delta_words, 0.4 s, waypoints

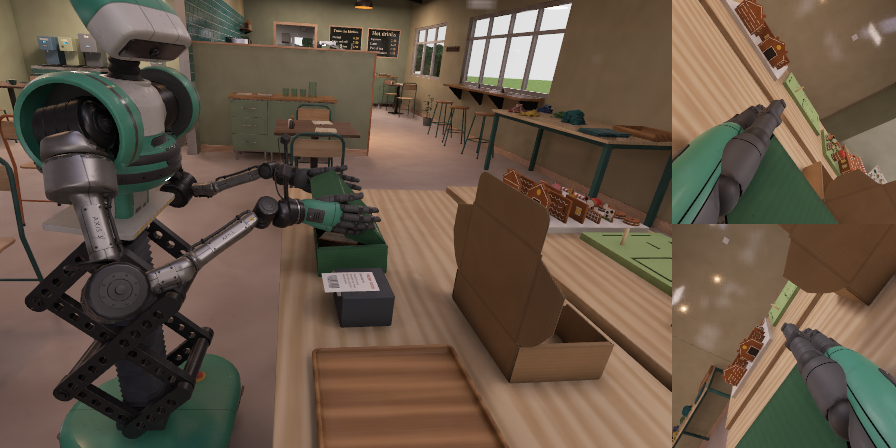R 34 327 941, 41 -1 91, 89 19 -40, 30, tips 57 104 74, 27 143 97, 4 154 102, -17 147 94, -40 122 86. L 17 328 1058, 59 -1 -81, -80 -20 -57, 29, tips 56 -104 74, 27 -144 97, 4 -153 102, -19 -148 94, -40 -123 85. Base. Camera 1315, 2 39 92, 100 -5 0

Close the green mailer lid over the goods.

R left 13 down 9 away 7 tipaway 2 ccw 1 tipright 4 open 1t498500502i500500501r498489511l502496505 L left 9 down 8 near 9 cw 1 tipright 5 open 1t499501502m500500500r503511512l501502502 B500500500
